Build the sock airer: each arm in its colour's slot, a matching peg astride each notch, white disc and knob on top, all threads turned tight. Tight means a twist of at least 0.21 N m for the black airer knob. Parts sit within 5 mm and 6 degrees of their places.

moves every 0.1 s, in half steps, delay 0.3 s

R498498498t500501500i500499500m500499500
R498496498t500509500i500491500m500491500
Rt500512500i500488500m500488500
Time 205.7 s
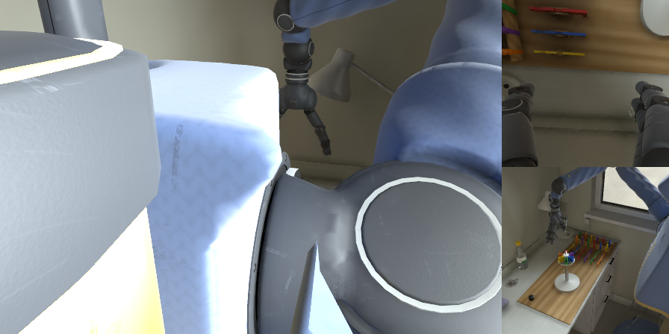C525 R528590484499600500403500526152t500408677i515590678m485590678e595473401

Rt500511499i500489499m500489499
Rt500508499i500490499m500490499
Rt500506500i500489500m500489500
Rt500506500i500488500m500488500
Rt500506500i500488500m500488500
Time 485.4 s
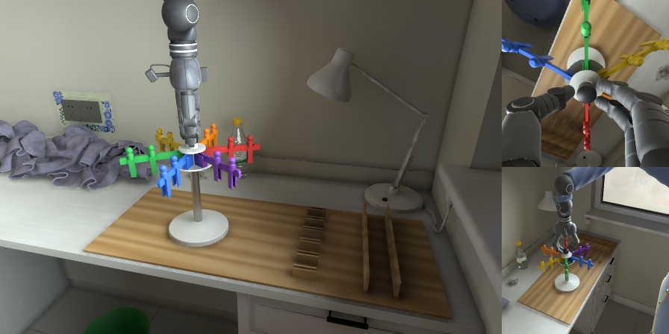C525 R462568451499600499465500594033t500472677i515527678m485527678e533446378

R498496500500400500500e495486503
R498496500500400500500
R498496500500402500500e495486503
R498498498500400500500
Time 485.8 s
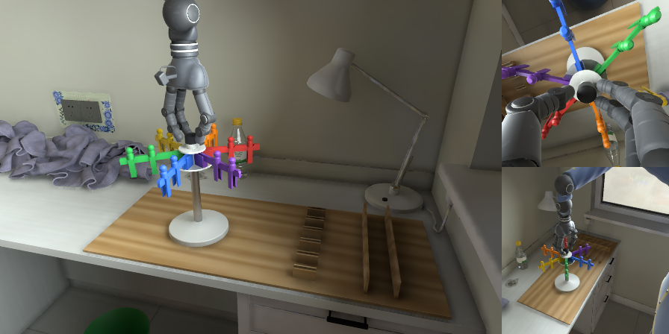C525 R462568451499600499416500554033t500472677i515527678m485527678e533444378

R496496501502400500500e496486501
R496498499502400500500
R496496499500402500500e493484504
R498498498500402500500
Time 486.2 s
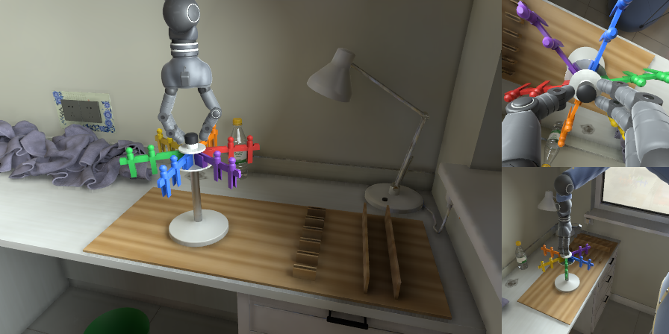C525 R462568451500600499401499483033t500472677i515527678m485527678e531440379

R496496501500402500500
R496496499500402500500e493486504
R496496499500402500500
R496496499502400500500e491484504
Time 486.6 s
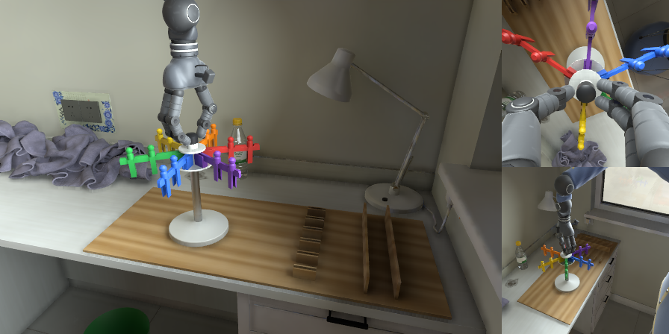C525 R462568452500600500438500422033t500472677i515527678m485527678e530437380

R496498499502400500500
R496496499500402500500
R495498497500402500500e491484504
R495496497500400500500
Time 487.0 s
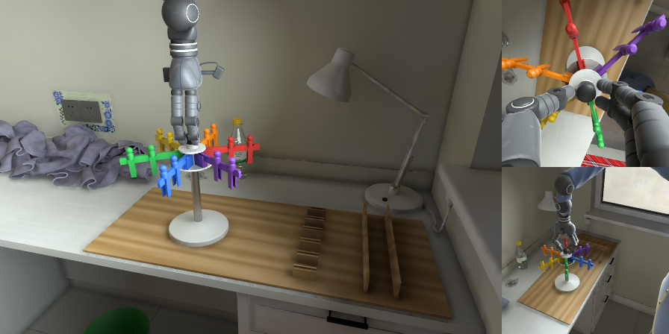C525 R462568452500600500506500400033t500472677i515527678m485527678e528433381

R495496497500402500500
R495498497500402500500e494484501
R497498497500400500500
R497496497500400500500e490480502
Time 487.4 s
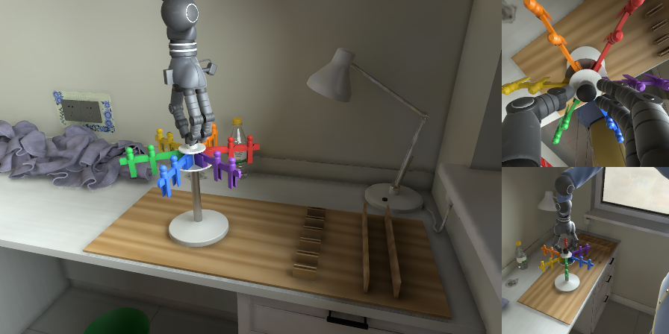C525 R461568452499600500577500436033t500472677i515527678m485527678e526428382

R497496497500402500500
R497496497500402500500
R498496498500412500500e509512496
R497498497500428500500t500503500i500497500m500497500e528548489
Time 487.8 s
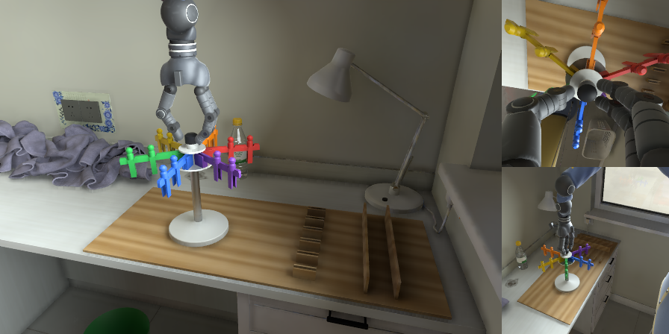C525 R461568451499600500600501503033t500472677i515527678m485527678e523423383

R499498496500456500500t500506500i500495500m500495500e528550489
Ri500495500m500495500
Rt500506500i500499500m500495500
Rt500501500i500501500m500495500
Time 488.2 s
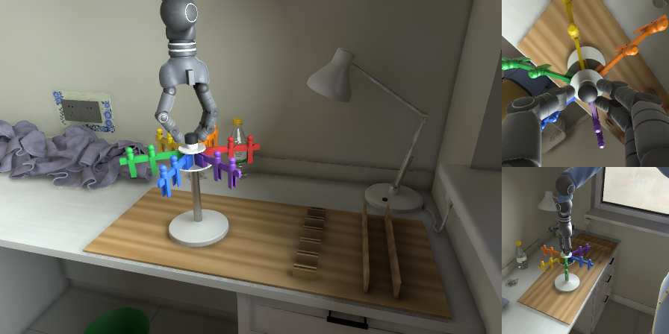C525 R461568451499600500586501551030t500473677i515526678m485526678e525426382

R496498499t500503499i500498500m500499500
Rt500506497i500493498m500496498
Rt500510496i500491497m500493497
hold
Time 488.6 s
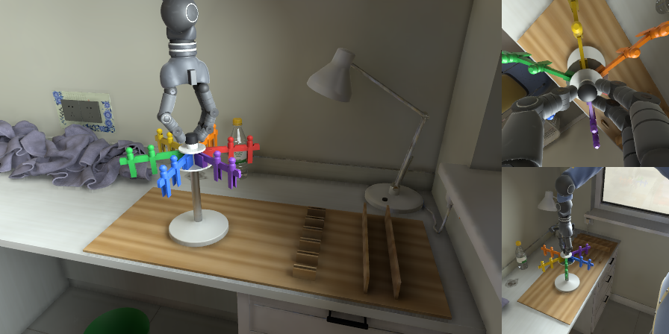C525 R461568451499600500585501553025t500476677i515525679m485522679e526429381

R496496499500520500500i500493498e519536492
R496496499500546500500
R498498500500572500500t500510497i500492498m500492498
R498498500500590500500t500511496i500491497m500491497
R498498500500598500500t500512496i500491497
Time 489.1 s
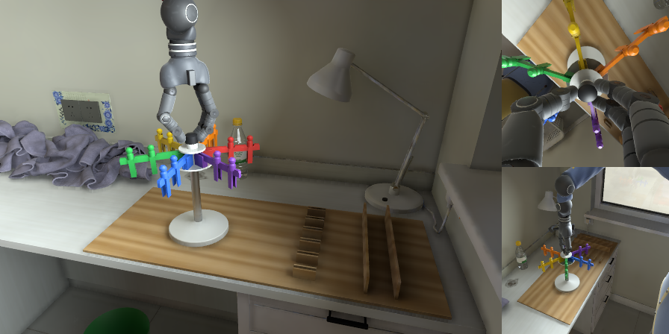C525 R461568451499600500589501545022t500478676i515523678m485522678e527431381

R498498500500600498500
R498498500500598498500e508520498
R498498498500598500500
R500498498500598500500e509518494
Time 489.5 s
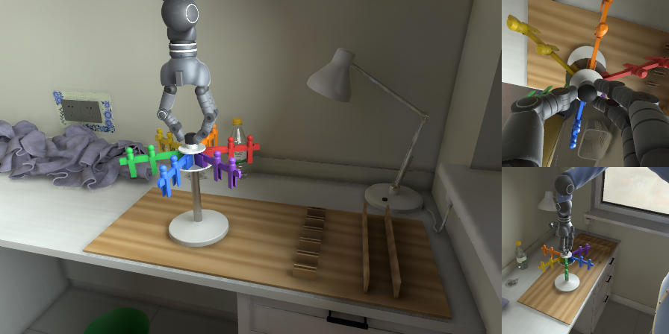C525 R461568452499600500598501481021t500478677i515522678m485521678e530437380

R500498498500598500500e502510500
R500498498500594498500e498500502
R500498498500594498500
R499498496500596498500e504512499
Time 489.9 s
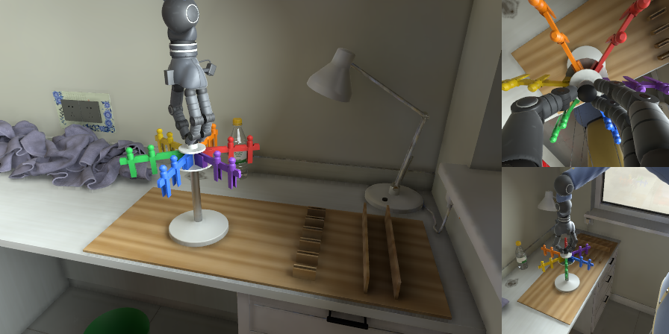C525 R462568452499600500561501421021t500477677i515522678m485521678e531441379

R499500496500598500500
R499500496500598500500
R499498496500600500500e504520499
R499498494500600500500
